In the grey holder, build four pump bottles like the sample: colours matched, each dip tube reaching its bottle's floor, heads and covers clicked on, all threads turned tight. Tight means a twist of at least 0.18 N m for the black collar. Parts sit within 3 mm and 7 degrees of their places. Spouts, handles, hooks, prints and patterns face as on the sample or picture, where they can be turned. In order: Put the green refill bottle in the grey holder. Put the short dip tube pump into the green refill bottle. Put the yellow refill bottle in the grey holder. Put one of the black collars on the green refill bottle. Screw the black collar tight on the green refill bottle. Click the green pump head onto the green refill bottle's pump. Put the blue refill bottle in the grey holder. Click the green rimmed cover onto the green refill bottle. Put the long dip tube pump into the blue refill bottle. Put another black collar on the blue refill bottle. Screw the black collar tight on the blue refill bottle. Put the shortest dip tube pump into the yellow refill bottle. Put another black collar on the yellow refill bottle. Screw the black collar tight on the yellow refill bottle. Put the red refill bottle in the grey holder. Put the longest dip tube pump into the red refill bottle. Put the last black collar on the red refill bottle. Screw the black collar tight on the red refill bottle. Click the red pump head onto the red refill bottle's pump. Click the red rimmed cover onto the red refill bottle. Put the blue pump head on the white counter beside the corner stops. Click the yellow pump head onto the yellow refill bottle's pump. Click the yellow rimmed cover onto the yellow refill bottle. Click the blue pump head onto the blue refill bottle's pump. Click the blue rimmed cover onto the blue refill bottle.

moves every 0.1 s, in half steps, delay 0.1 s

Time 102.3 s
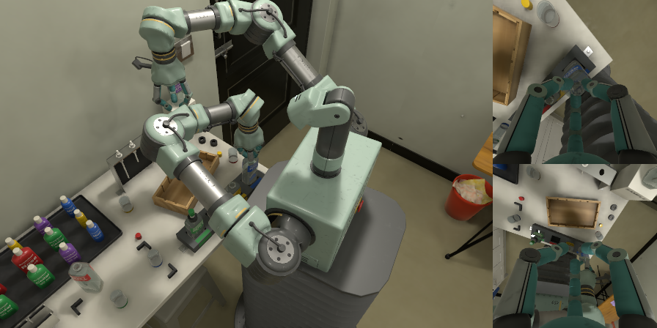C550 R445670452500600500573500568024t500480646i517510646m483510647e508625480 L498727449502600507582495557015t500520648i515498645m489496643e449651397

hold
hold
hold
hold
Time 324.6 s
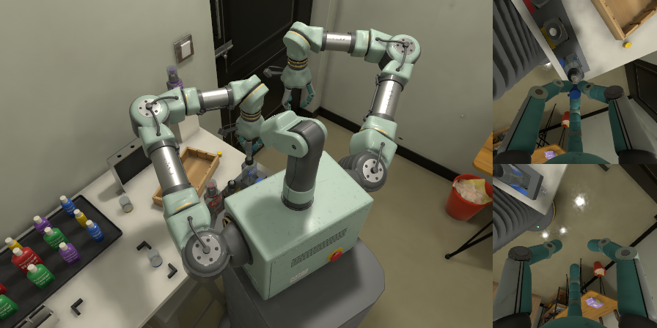C550 R535700486501600500561500580046t500469646i527516646m473516647e603646470 L498716449497600502419496558011t500513646i511494646m487493645e437652415

hold
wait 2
L498508494504500500500
L498518494508500499500
L496522495507500497500
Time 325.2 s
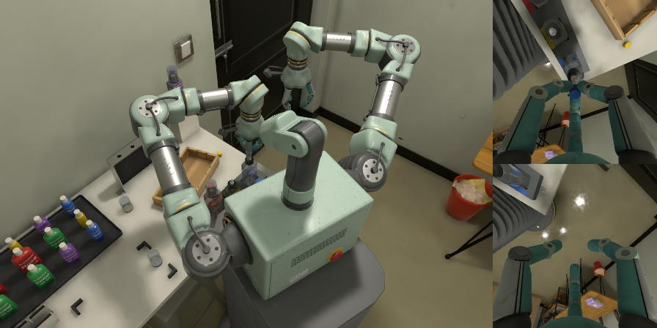C550 R535700486501600500561500580046t500469646i527516646m473516647e603646470 L498717449497600503419496558011t500513646i511494646m487493645e437652415

L498520496
L498514496i485508492m515509492
L498512496
L498508496
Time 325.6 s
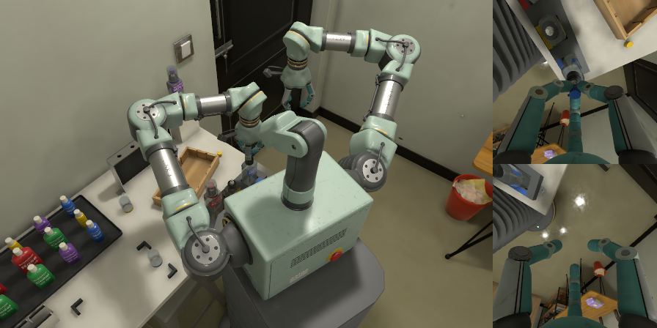C550 R535700486501600500561500580046t500469646i527516646m473516647e603646470 L498721449498600506418495558011t500513646i511494646m487493645e435655415

L498508496
hold
hold
hold
L498494496
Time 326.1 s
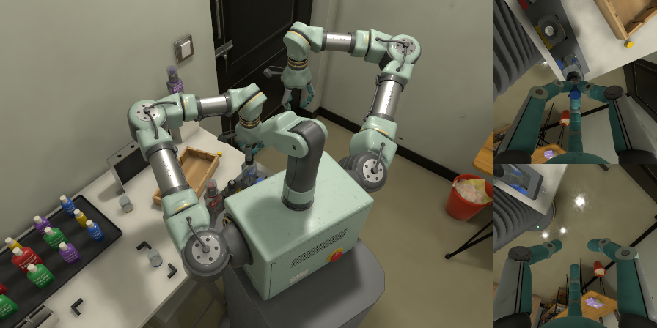C550 R535700486501600500561500580046t500469646i527516646m473516647e603646470 L498721449498600506418495558011t500513646i511494646m486493646e435656415

L500482496
L500470496
L500466496
L498474496
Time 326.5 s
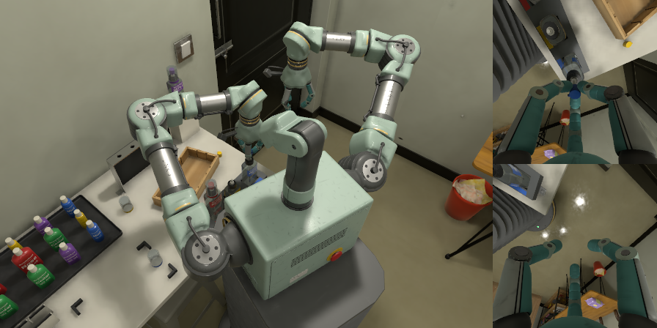C550 R535700486501600500561500580046t500469646i527516646m473516647e603646470 L498719449498600506419495558011t500513646i511494646m486493646e435654415

L498486496t500491496i490505494m511507494
hold
hold
hold
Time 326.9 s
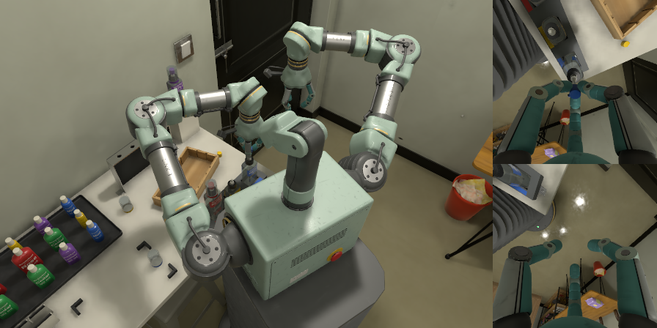C550 R535700486501600500561500580046t500469646i527516646m473516647e603646470 L498716449498600506419495558012t500513646i511493646m486493646e436652415

hold
hold
L501508497504496498500
L501518497506494498500
L498524496
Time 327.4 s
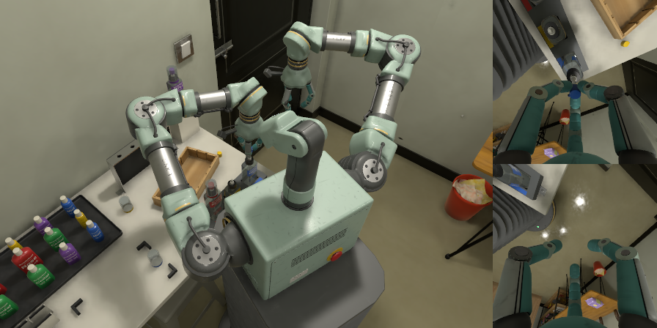C550 R535700486501600500561500580046t500469646i527516646m473516647e603646470 L498717449499600507418495557012t500513646i511493646m486493646e435652415

L498520496
L498514496
L501510497
L499508498
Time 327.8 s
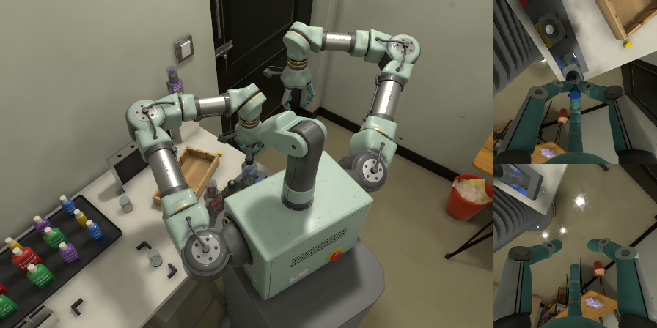C550 R535700486501600500561500580046t500469646i527516646m473516647e603646470 L498720449499600508417495555012t500513646i511493646m486493646e435655415

L498508496t500490495i489506494m513507493
Lt500488494i487507493m515507492
Lt500487494i486508493m517508491
L499504498
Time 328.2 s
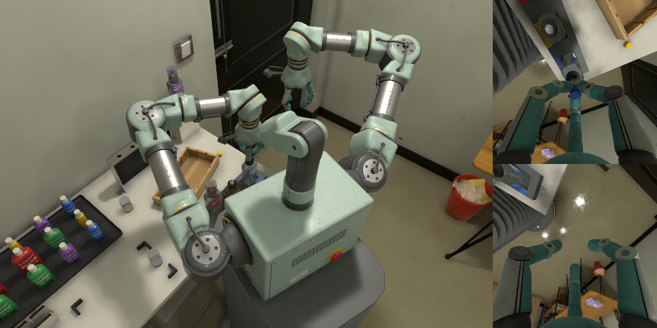C550 R535700486501600500561500580046t500469646i527516646m473516647e603646470 L498721449499600508417495555011t500513646i510494646m486493646e434656415

hold
L498504496501500502500i486508492m516509491
L498504496
hold
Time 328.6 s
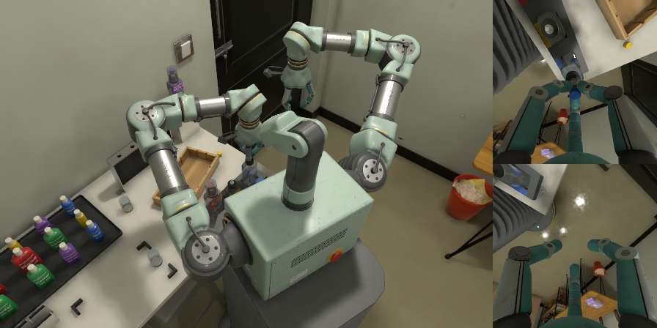C550 R535700486501600500561500580046t500469646i527516646m473516647e603646470 L498721449499600508417495555011t500512646i511494646m486492646e435656415

hold
L498500496
L498498496
hold
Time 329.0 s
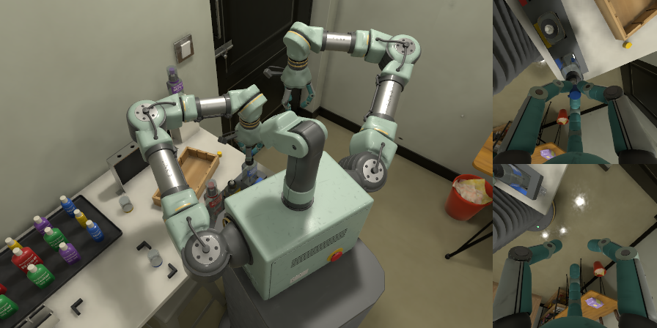C550 R535700486501600500561500580046t500469646i527516646m473516647e603646470 L498721449498600509417494555011t500513646i511494646m486493646e435656415

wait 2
Lt500494497i493504497m508505496
Lt500499500i499500500m501500500
L499500498t500502500i501499500m499499500
Lt500503500i502499500m498499500
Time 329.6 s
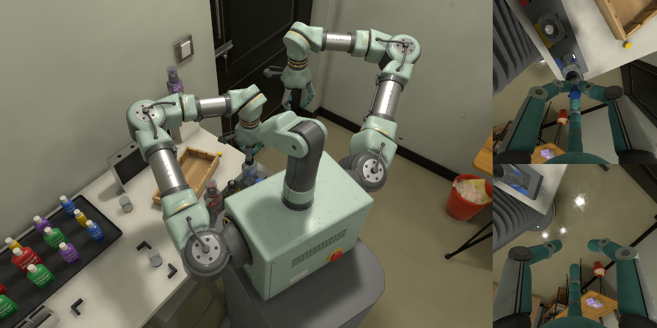C550 R535700486501600500561500580046t500469646i527516646m473516647e603646470 L498721449498600509417494555012t500513646i511493646m486492646e435655415

Lt500504500i503498500m497498500
Li503498500m497498500
Lt500502500
Lt500502500i503499500m501500500
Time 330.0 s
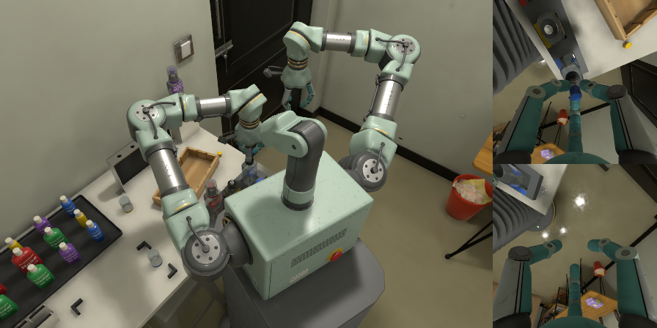C550 R535700486501600500561500580046t500469646i527516646m473516647e603646470 L498721449498600508417494555020t500517647i514491646m483490646e435656415

Lt500502500i503499500m501500500
Lt500502500
L498494496
L498490496
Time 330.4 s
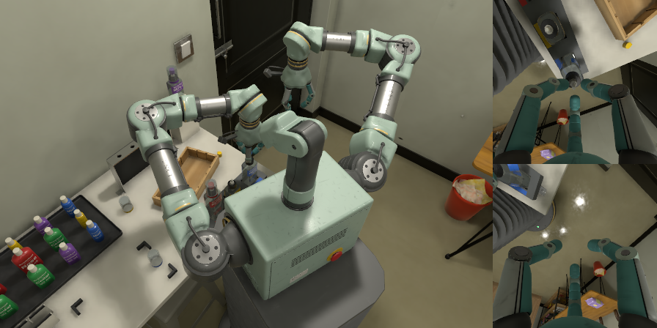C550 R535700486501600500561500580046t500469646i527516646m473516647e603646470 L498721449498600508417494555023t500520647i517490646m483490646e435656415

L498484496
L500480496
L500476496
L500476496
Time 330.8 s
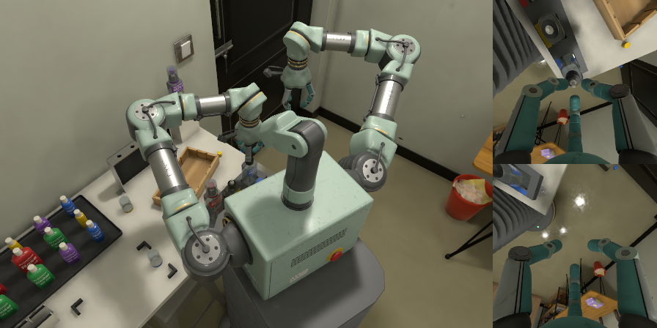C550 R535700486501600500561500580046t500469646i527516646m473516647e603646470 L498719449498600509417494555024t500520647i517490646m483490646e435654415

L499480498
hold
hold
hold
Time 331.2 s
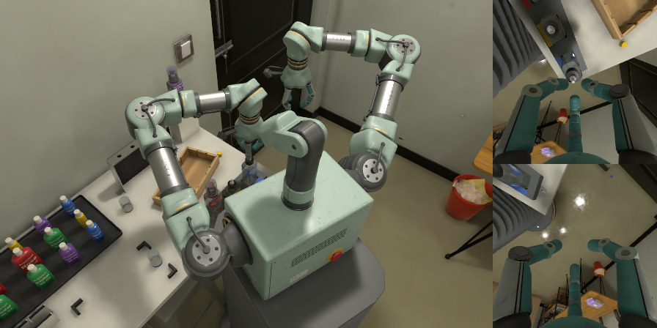C550 R535700486501600500561500580046t500469646i527516646m473516647e603646470 L498716449498600509417494555024t500520647i517490646m483490646e435652414

hold
hold
L500496496496500500500t500495500i496502500m504502500
L501492497490500498500
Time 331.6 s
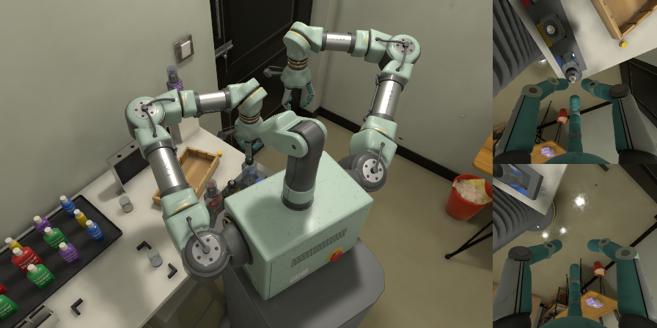C550 R535700486501600500561500580046t500469646i527516646m473516647e603646470 L498716449498600508417494555024t500520647i517490646m483490646e435652414

L499490498488500496500t500495500i496502500m504502500
L500490500488500496500t500495500i496502500m504502500
Lt500495500i496502500m504502500
Lt500495500i496502500m504502500
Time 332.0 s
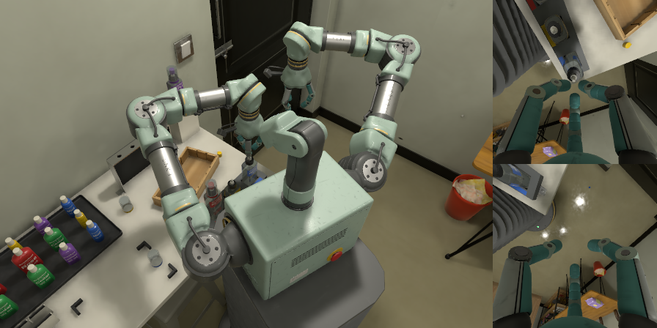C550 R535700486501600500561500580046t500469646i527516646m473516647e603646470 L498715449500600503417498556015t500515647i514492646m486492646e436652415

L500502496t500495500i496503500m504503500
L500508496t500495500i496503500m504503500
L498514496t500495500i496503500m504503500
L498518496t500496500i495503500m504503500
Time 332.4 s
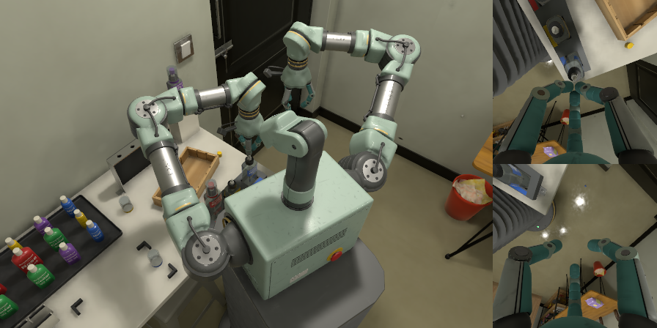C550 R535700486501600500561500580046t500469646i527516646m473516647e603646470 L498715449500600501417500556004t500509647i509494647m491494647e436653415

L498520496t500498499i498501499m502501499
L498520496t500495498i494503497m506503497
L498520496t500494497i494504496m506504496
L500518496m506504497
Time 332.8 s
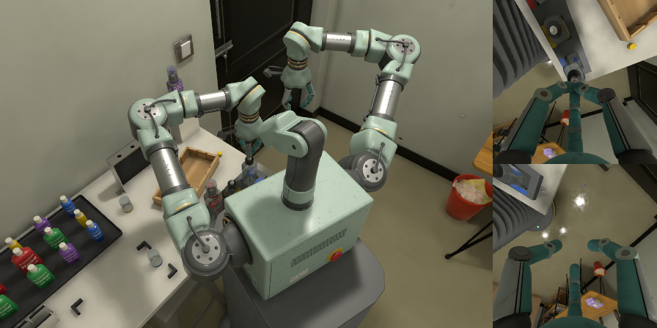C550 R535700486501600500561500580046t500469646i527516646m473516647e603646470 L498719449500600501417500556000t500507647i507496647m493496647e436655416

L500512496
Lt500493497i493504496m508505495
hold
hold
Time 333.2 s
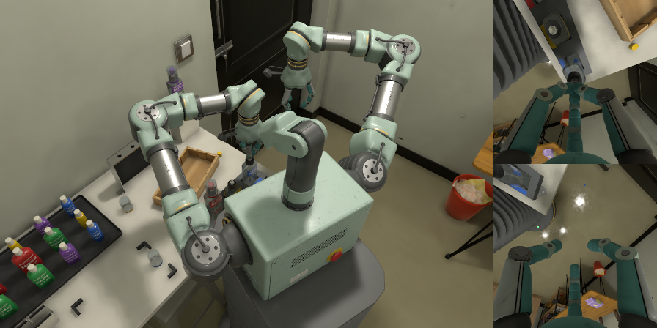C550 R535700486501600500561500580046t500469646i527516646m473516647e603646470 L498721449500600501417500556000t500505647i505496646m494496647e436656416

Li494505497
L499504498t500495498i495504498m506504497
L499500498t500498499i498502499m502501499
L499496498t500501500i500499500m500499500
